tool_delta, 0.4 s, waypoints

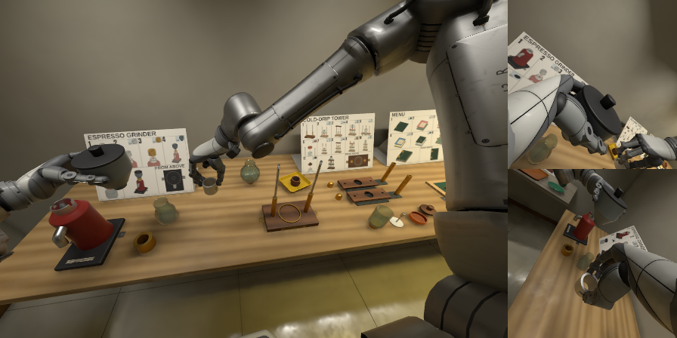R -131 352 372, 0 100 0, -99 0 16, 35, tips 15 26 134, 27 78 135, 6 76 135, -11 47 60. L -383 271 350, 92 15 36, 36 0 -93, 98, tips 9 6 133, 25 -109 135, 7 -107 135, -11 -107 132. Base. Head -13 39. Camera 608, 0 63 77, 100 0 0

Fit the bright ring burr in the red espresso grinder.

R484508449500500466485t502532489i497483496m500484495r500499500 L500500500500500500485t496456500i498520503m499518499r501505501 B500500500
